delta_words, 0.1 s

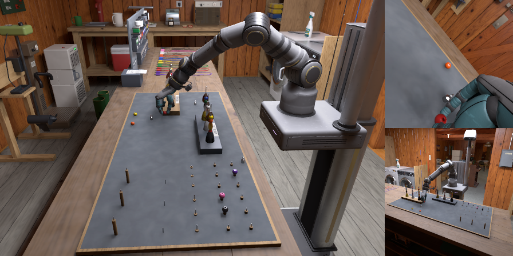R -118 487 1080, 0 100 0, -99 0 -16, 5, tips 13 26 105, 14 50 106, 5 37 60. Base. Camera 535, 0 46 89, 100 0 0

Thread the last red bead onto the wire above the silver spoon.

R right 20 up 33 near 17 ccw 7 close 5t500503499i500497499m500500500 B500500500
